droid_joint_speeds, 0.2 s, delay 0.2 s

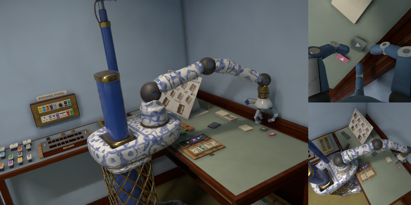R joints 13 71 -26 51 28 63 -35, 632 -259 54, 0 0 -100, 100 -3 0, 47, tips 0 -32 133, 27 16 132, -27 15 132. Torso joints 583. Base. Camera -596 -1138 760, 48 81 -34, 83 -54 -13

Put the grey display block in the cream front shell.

[0.08, 0.27, 0.05, -0.25, 0.00, -0.05, 0.00, 0.67, 0.000, 0.000, 0.000, 0.000, 0.000, 0.000, 0.000, 0.000, 0.000, 0.000, 0.000, 0.000, 0.00]
